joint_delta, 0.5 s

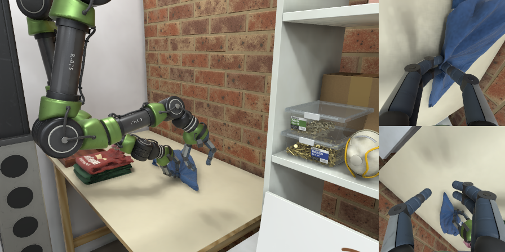R joints 0 -22 121 -20 -53 -147, 421 -252 188, 18 0 -98, -89 43 -16, 40, tips 0 -29 145, 12 28 146, -12 28 147. L joints -40 0 65 -88 -39 -72, 508 14 27, 50 -1 -87, 87 7 50, 0, tips 0 5 146, 12 -6 147, -12 -4 147. Torso joints 798. Base. Camera -195 -948 587, 61 75 -27, 77 -63 0

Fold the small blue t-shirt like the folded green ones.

R500500500500500500501t500500500i500500500m500500500 L501463619590493375500t500467477i500526485m500526485 B500500500
